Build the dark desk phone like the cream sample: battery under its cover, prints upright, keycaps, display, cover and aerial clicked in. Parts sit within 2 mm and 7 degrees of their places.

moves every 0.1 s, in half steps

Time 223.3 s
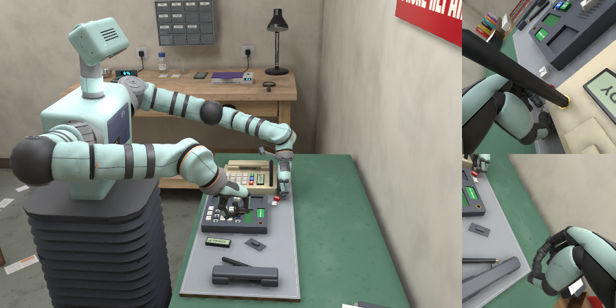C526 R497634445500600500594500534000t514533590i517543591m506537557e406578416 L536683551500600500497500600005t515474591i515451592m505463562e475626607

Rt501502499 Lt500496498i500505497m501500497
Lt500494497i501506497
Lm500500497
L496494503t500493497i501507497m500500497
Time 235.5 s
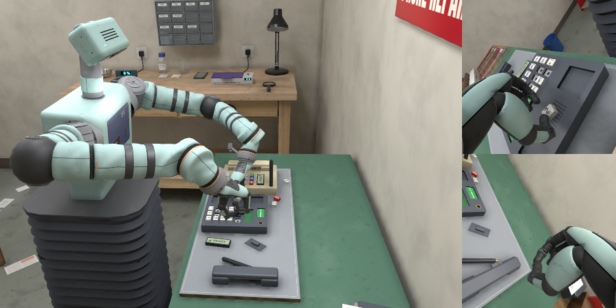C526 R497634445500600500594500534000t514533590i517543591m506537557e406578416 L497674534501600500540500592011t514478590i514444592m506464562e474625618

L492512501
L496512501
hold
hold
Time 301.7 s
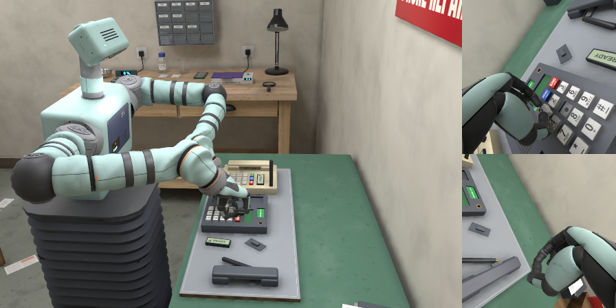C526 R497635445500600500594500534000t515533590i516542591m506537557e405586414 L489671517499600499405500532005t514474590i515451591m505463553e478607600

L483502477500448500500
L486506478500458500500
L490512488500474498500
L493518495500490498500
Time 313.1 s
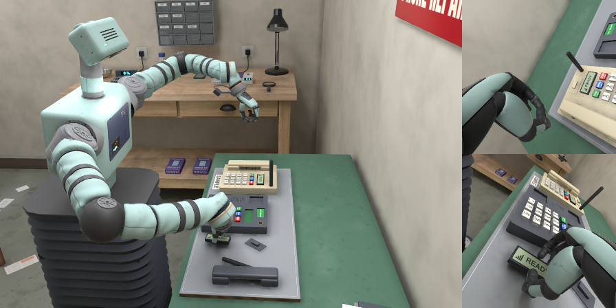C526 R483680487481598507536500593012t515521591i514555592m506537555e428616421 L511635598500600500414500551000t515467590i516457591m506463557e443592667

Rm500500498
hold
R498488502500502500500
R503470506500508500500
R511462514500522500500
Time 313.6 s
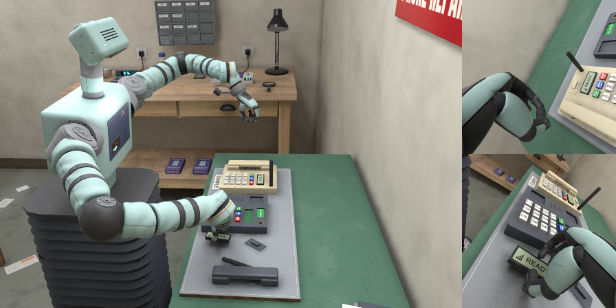C526 R483678487481598508539500592012t515521591i514555592m506537553e428614421 L511635598500600500414500551000t515467590i516457591m506463557e443592667

R521466525500538500500
R528474531500550500500
R531482533500560500500
R531488535502564500500
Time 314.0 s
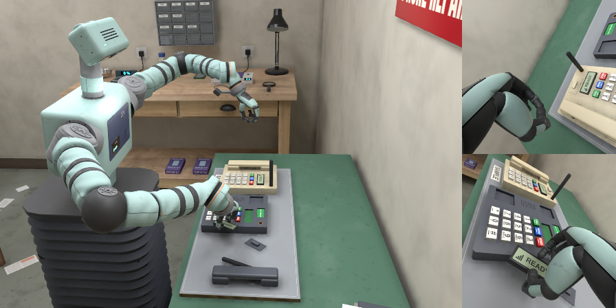C526 R490672494485598514569501572012t515521591i514555592m506537553e431609421 L511635598500600500414500551000t515467590i516457591m506463557e443592667

R529492535502564500500
R527494536500564500500
R529496537500566500500
R531498537502566498500
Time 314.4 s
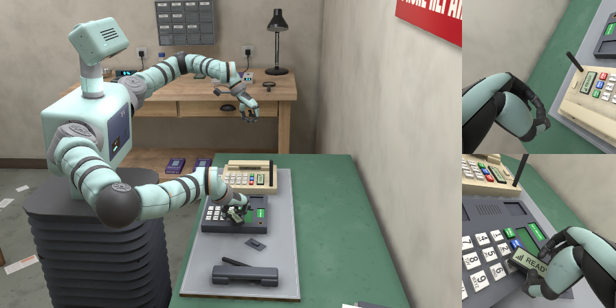C526 R497672502492598520595501531012t515521591i514555592m506537553e437611426 L510635598500600500414500551000t515467590i516457591m506463557e443592667

R533498537502562498500
R531498537500554498500
R529500533498544498500
R521506525500532500500
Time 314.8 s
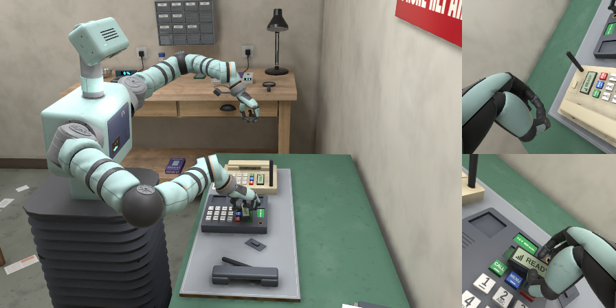C526 R505672510502598521600500491012t515521591i514555592m506537553e447618436 L511635598500600500414500551000t515467590i516457591m506463557e443592667

R508516513500516500500
R501516504 Li500501499
R498506500500502498500 Lt500499499
hold
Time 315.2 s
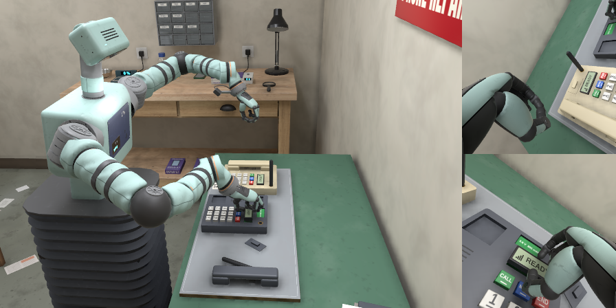C526 R506675512503598521599500484012t515521591i514555592m506537553e449621439 L511635598500600500414500551000t515467590i516457591m506463557e443592667

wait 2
Li501501500
hold
R499498496
hold
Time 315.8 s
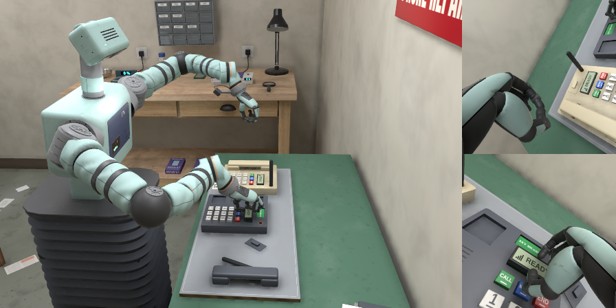C526 R506675512504598521599500483012t515521591i514555592m506537553e449621439 L511635598500600500414500551000t514467589i517457591m506463557e443592667

Li500502499
Lt501498500
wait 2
R496500499
R496502499 Lt500498499
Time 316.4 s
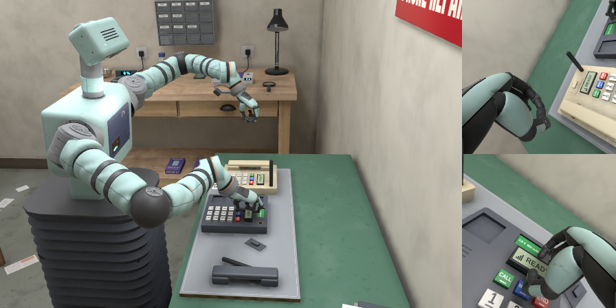C526 R506675511504598521599500483012t515521591i514555592m506537553e449621439 L511635598500600500414500551000t515466590i517457591m506463557e443592667

hold
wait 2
R498498500
R498500500
R498502500
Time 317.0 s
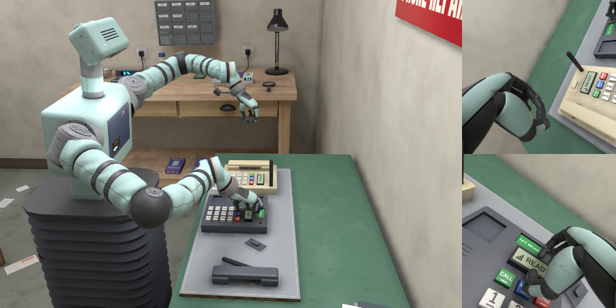C526 R506676512504598521599500483012t515521591i514555592m506537553e448622439 L511635598500600500414500551000t514466590i517457591m506463557e443592667

R498502500
R498500498t498506497m500501499
hold
hold
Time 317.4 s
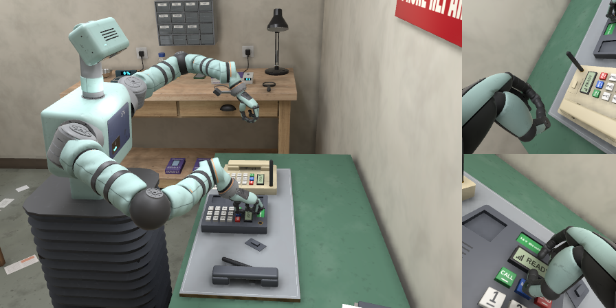C526 R506677512504598521599500483013t514521591i514555592m506538553e448622439 L511635598500600500414500551000t514466590i517457591m506463557e443592667

Rt499504498i501494498
Rt500501499i500498499
Rt500499500i500501500
Rt500498500
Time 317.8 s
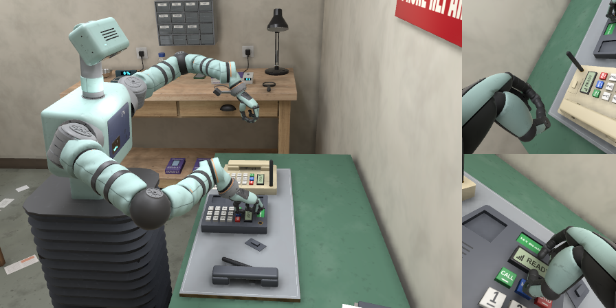C526 R506677512504598521599500483013t514521591i514555592m506538553e448622439 L511635598500600500414500551000t514466590i517457591m506463557e443592667

Rt500497500i500502500
Rt500495500i499506500m500499503
Rt500497500m500500505 Li500501499
Rt500499500m500500505
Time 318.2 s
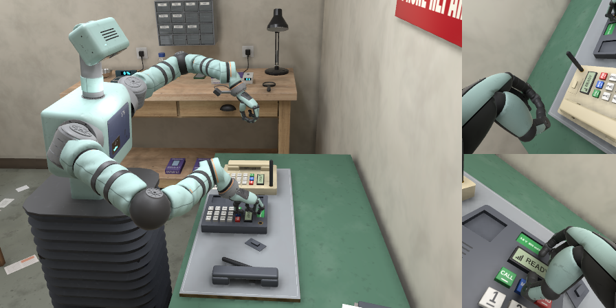C526 R506677512504598521599500483018t514518591i514559592m506537554e448622439 L511635598500600500414500551000t514466590i517457591m506463557e443592667

R498496500m500500505 Lt500499499
R498488500i500500499m500500504
R498480498m500499504
R496476491e501480494
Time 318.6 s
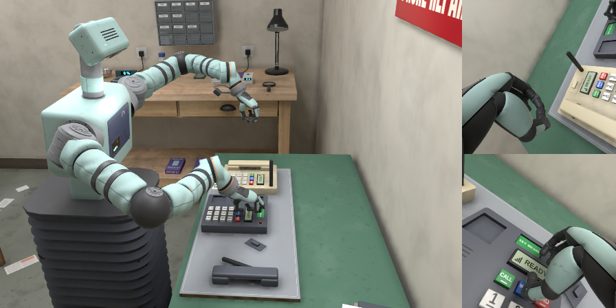C526 R506675512504598521599500483019t513517591i514561592m506537560e449621439 L511635598500600500414500551000t514467590i517457591m506463557e443592667

R497480484
R498486490m500500501
hold
hold
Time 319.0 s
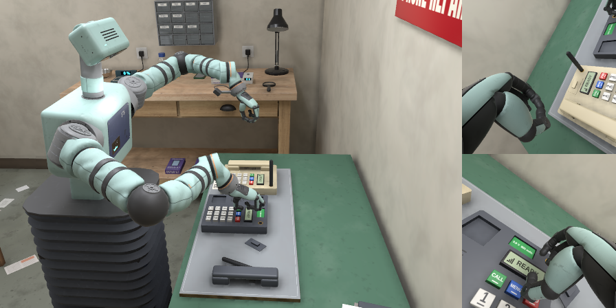C526 R506672510504598521599500483019t514518591i514561591m506537562e448618438 L511635598500600500414500551000t514467590i517457591m506463557e443592667

hold
R498500500t501505499i501495500
R498504500
R498504500t501505500 Lt501498500
R498502500i500495500
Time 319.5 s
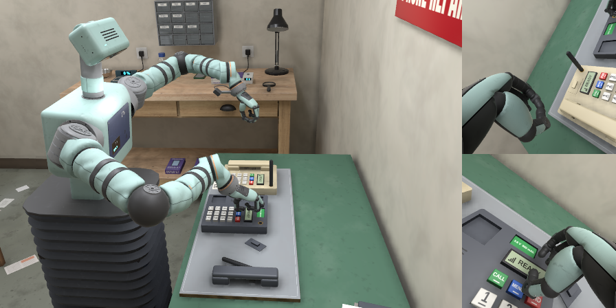C526 R506673510504598521599500483012t514522590i515557591m506537562e448619438 L511635598500600500414500551000t514467590i517457591m506463557e443592667

R498502502i500495500 Li500502500
R498504502t500501500
R498504502t500502500i501495501 Li500502499
R498504502t500503500i500495501
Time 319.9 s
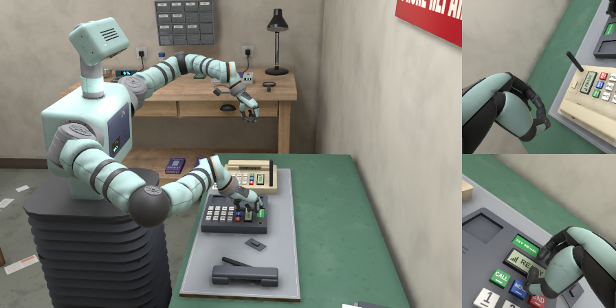C526 R506675511504598521599500483008t515524591i515552592m506537562e448620438 L511635598500600500414500551000t515466590i517457591m506463557e443592667

R498504502t500504500i500495500
R498502502t500504500i501494500
R498502500i501494499
R496504499t500503499i501495499
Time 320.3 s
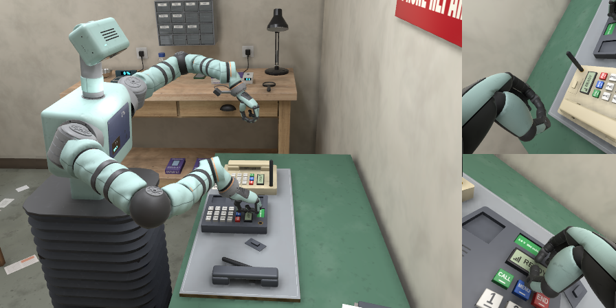C526 R506676511504598521599500483001t515528591i516545592m506537562e449621439 L511635598500600500414500551000t515466590i516457591m506463557e443592667

R496508499t500504499
R498510500t500504500
R498510500t500504500i500499500
R500516498 Lt500499499
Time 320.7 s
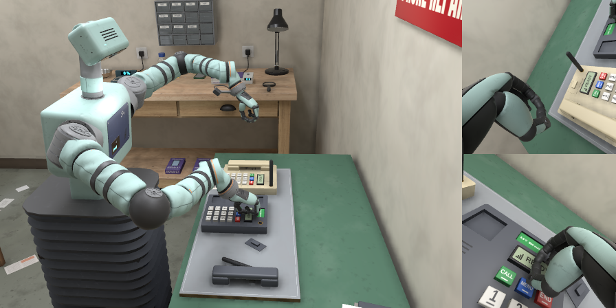C526 R506677511504598521599499483000t515531589i516543591m506537562e448622439 L510634598500600500414500551000t515466590i516457591m506463557e443592667

R500522498t500503501
R500524498 Li500501499
R502524498
R502522498
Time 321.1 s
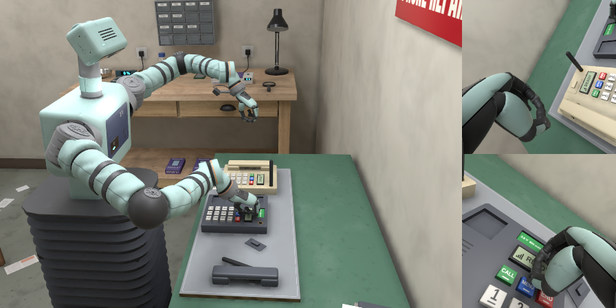C526 R506678511505598521599499483000t515532589i516542590m506537562e448623439 L510634598500600500414500551000t514467590i516457591m506463557e443592666

R502506498
R501488496
R501472492t500503501
R496462489500500500500t500504500
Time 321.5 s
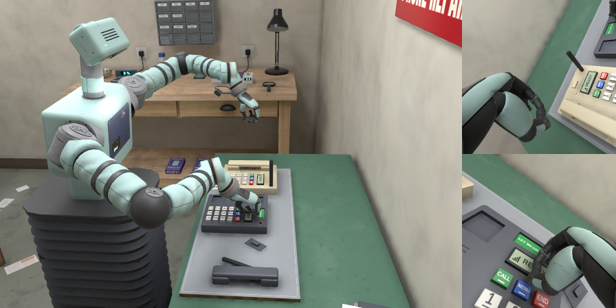C526 R507676511504598521599500483000t514533591i516543592m506537562e448621439 L511635598500600500414500551000t514467590i516457591m506463557e443592667

R491472494t501505497i501494496m500500499
Rt502510493i503489492m500500497
Rt503514490i504485489
Ri503486490m500500497
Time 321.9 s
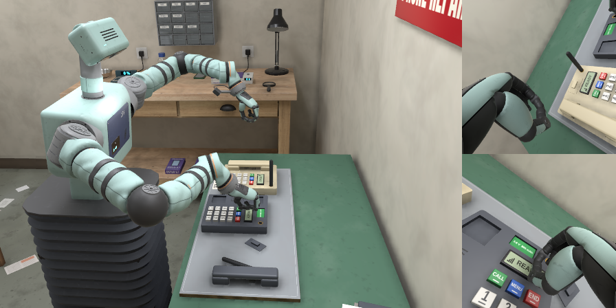C526 R506672510504598521599500483000t515534590i516542591m506537560e448619438 L510634598500600500414500551000t514467590i516457591m506463557e443592667

Rm500500497
Rt502511493i502490493 Li500502499
R498492490498502500500t501508495i501493495 Lt500498499
R498482476496508501500t500498499i500504499m500500502
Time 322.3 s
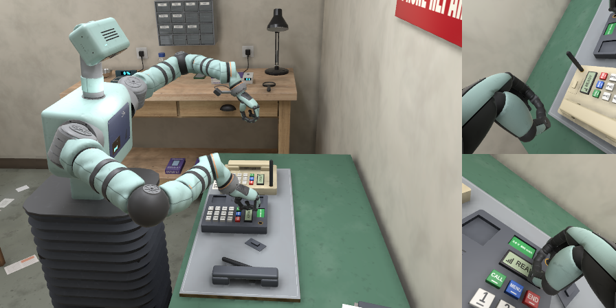C526 R506672509504598520598500483000t515534590i517542591m506537557e448618437 L511635598500600500414500551000t514467590i516457591m506463557e443592667

R499480460494520501500t499486500i498516501m499500504
R502488443488534502500t499482502i497521501m499500505e501476496
R504494432483544505500i497517501
R505500428483548509500t500492500i499508500m500500502
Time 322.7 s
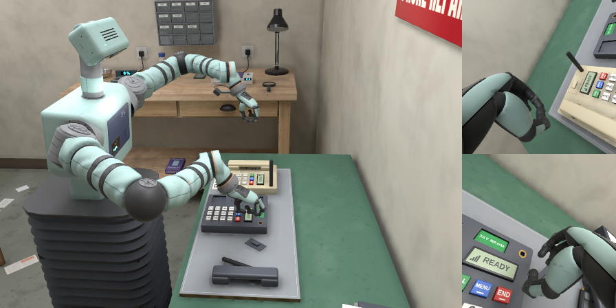C526 R507669497505599512592500460016t514519591i514560592m505537562e448614436 L510635598500600500414500551000t514466590i516457591m506463557e443592667

R505510430483546509500
R503522438485540509500
R500530455491528506500
R500534476494514503500t500501500i500499500
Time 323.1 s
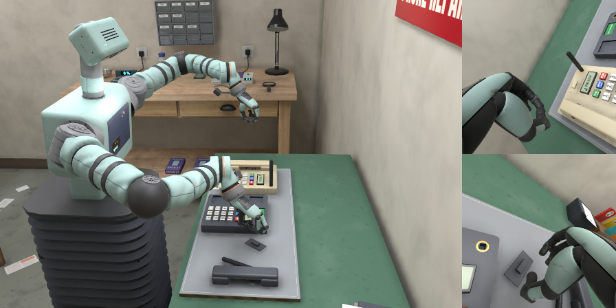C526 R508674484501600502576500435020t514517590i514562592m505537562e449613437 L511635598500600500414500551000t514466590i516457591m506463557e443592667

R498528490496506503500
R497512496
R498500500
hold
hold
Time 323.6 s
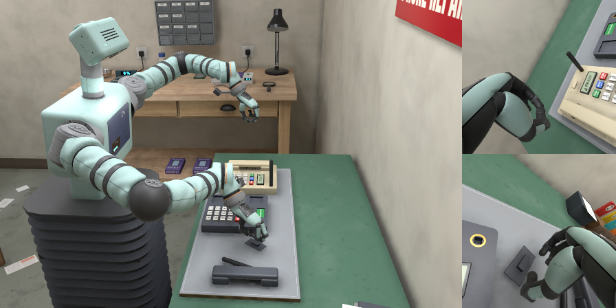C526 R507678483499600500575500433019t514518591i514561592m505537562e449616438 L511635598500600500414500551000t514466590i516457591m506463557e443592667

hold
R504504501500502498500
R509512504
R509514504
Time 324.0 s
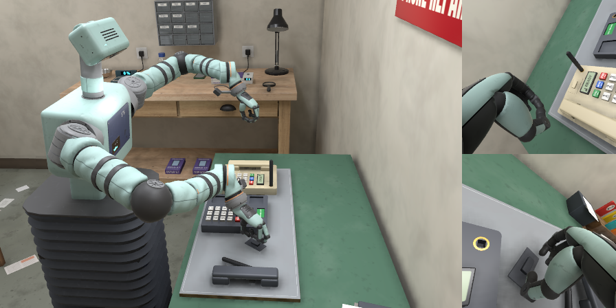C526 R509680483500600500574500433019t514518591i514561592m505537562e450617439 L511635598500600500414500551000t514466590i516457591m506463557e443592667

R507512503
R502512502
R498510498
R498504498
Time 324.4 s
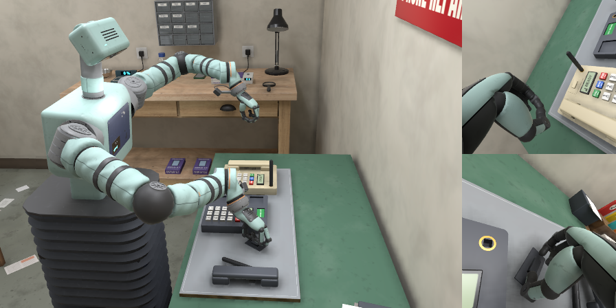C526 R510683484500600500574500433019t514518591i514561592m505537562e450619440 L511635598500600500414500551000t514466590i516457591m506463557e443592667

R498500498
hold
hold
Rt500502500i500497500
Rt500504500i500495500
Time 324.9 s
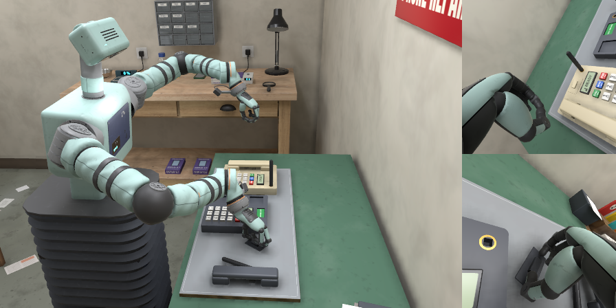C526 R510683483500600500574500433018t514518591i514561592m505537562e450619440 L511635598500600500414500551000t514466590i516457591m506463557e443592667

Rt500504500i500495500
Rt500504500i500495500
Ri500495500
Rt500498500i500499500
Rt500501499i501497498m500500499
Rt500502498i501496497m500500497
Rt501504498i501495498
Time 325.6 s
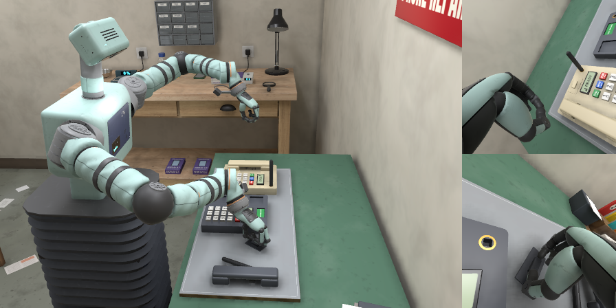C526 R510683483500600500574500433013t514520591i515555592m505537562e450619440 L511635598500600500414500551000t514466590i516457591m506463557e443592667

R498494500t500504499m500500497
R498490500t500505498m500500497
R498484498i501494498
R498482498t500506497i501492497m500500497
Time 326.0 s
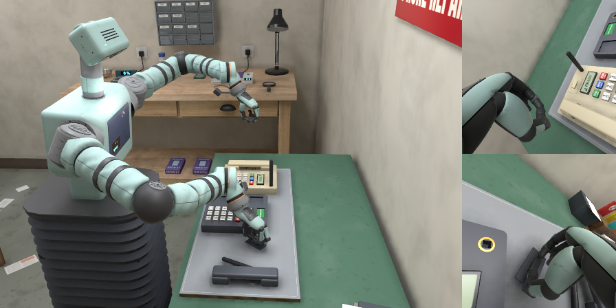C526 R510682484500600500574500433012t514521591i515555592m505537558e450618440 L511635598500600500414500551000t514466590i516457591m506463557e443592667

R498486498 Lt501499499
hold
R498496500m500500498
hold
hold
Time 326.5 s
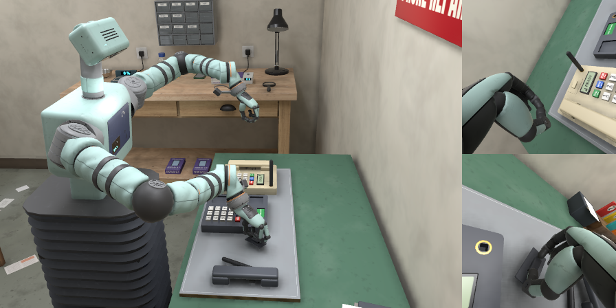C526 R510680484500600500574500433012t514522591i514556592m505537555e450617440 L511635598500600500414500551000t515467590i516457591m506463557e443592667

Rt500506498m500501498
R498488502500496500500
R499472506502486500500
R501464514502470500500
